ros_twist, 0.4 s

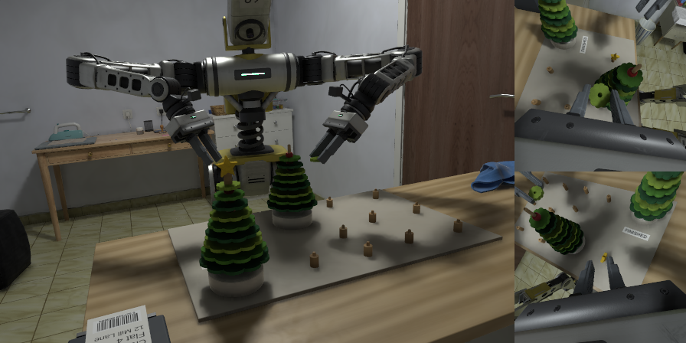R 423 -159 199, 36 47 -81, 74 -67 -6, 23. L 471 96 189, 9 -70 -71, -99 -12 -1, 36. Base. Camera 1312 -175 377, -96 13 -24, 15 99 -6

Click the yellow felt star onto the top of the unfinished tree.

right_twist: {linear: {x: 0.025, y: 0.040, z: -0.110}, angular: {x: -0.17, y: 0.18, z: -0.66}}
right_gripper: {position: 0.023}
left_twist: {linear: {x: -0.119, y: -0.047, z: 0.115}, angular: {x: 0.00, y: 0.00, z: 0.19}}
left_gripper: {position: 0.034}
cmd_vel: {linear: {x: 0.000, y: 0.000}, angular: {z: 0.000}}
